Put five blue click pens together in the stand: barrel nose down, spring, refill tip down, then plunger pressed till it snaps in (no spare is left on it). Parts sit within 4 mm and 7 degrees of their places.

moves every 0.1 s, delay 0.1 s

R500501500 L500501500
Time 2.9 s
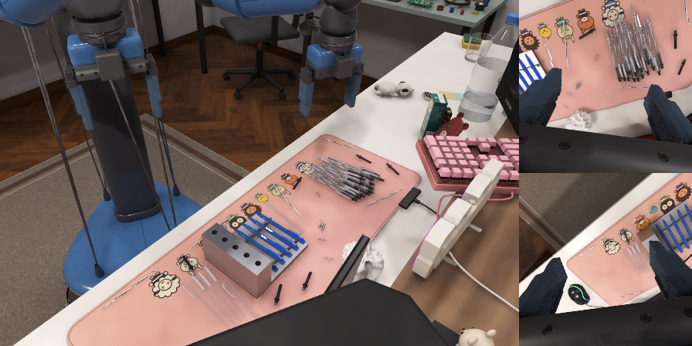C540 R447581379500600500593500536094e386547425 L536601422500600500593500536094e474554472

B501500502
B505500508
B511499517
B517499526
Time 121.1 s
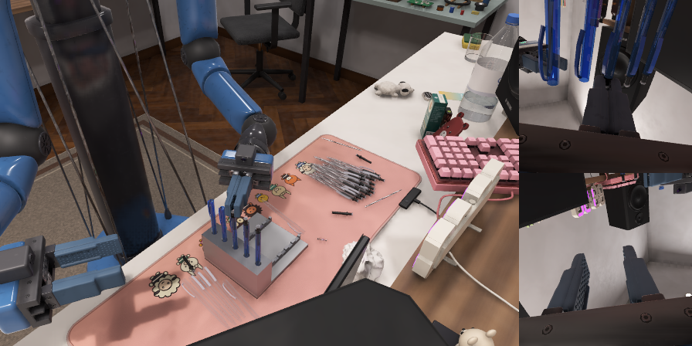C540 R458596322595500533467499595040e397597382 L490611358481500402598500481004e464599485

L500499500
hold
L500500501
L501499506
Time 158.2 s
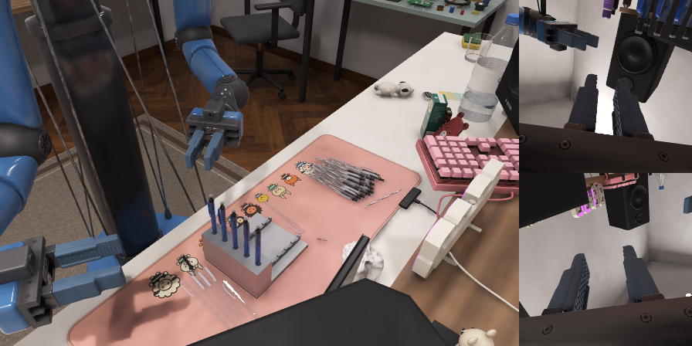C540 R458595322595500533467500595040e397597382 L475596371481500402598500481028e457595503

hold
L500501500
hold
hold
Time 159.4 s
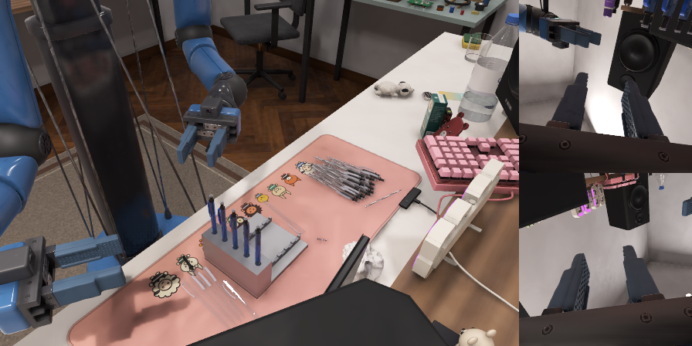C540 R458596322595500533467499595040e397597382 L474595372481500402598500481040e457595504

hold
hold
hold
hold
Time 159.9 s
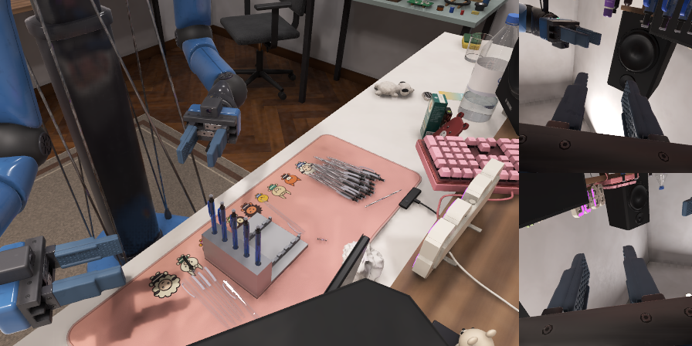C540 R458596322595500533467499595040e397597382 L474595372481500402598500481040e457595504

done
